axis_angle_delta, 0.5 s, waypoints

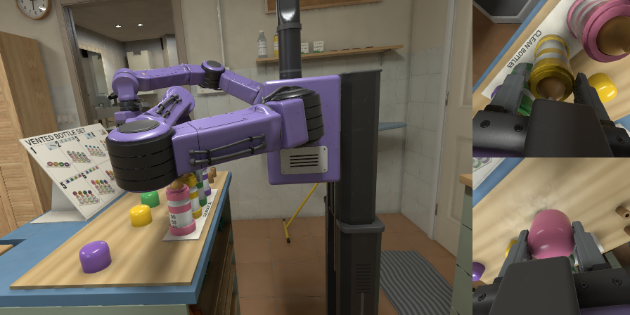R 560 -79 194, 0 0 -100, -42 -91 0, 56. L 354 83 119, 0 0 -100, 82 57 0, 66. Base. Camera 137 784 344, 10 -97 -23, -99 -8 -8

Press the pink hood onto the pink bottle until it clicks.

right position: 0.0 0.0 0.0; gripper: 4.6
left position: 0.0 0.0 0.4; rotation: 0.00 0.00 1.00 29.9
base: 0.0 0.0 0.0
